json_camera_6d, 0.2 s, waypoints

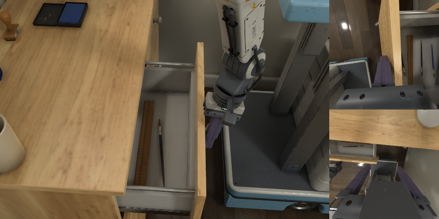R 13 -431 750, -1 63 78, 7 -78 63, 80. L 107 80 771, -20 74 64, -98 -17 -10, 0. Camera 1397, 1 -63 -78
{"right": {"position": [0.013, -0.431, 0.750], "rotation": [-0.998, -0.056, 0.036, 0.066, -0.776, 0.628], "gripper": 0.080}, "left": {"position": [0.107, 0.080, 0.771], "rotation": [-0.041, 0.648, -0.761, -0.980, -0.175, -0.096], "gripper": 0.000}}

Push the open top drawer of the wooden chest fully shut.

{"right": {"position": [0.013, -0.431, 0.750], "rotation": [-0.998, -0.055, 0.036, 0.066, -0.775, 0.628], "gripper": 0.080}, "left": {"position": [0.047, 0.079, 0.775], "rotation": [-0.007, 0.594, -0.805, -0.939, -0.281, -0.199], "gripper": 0.000}}
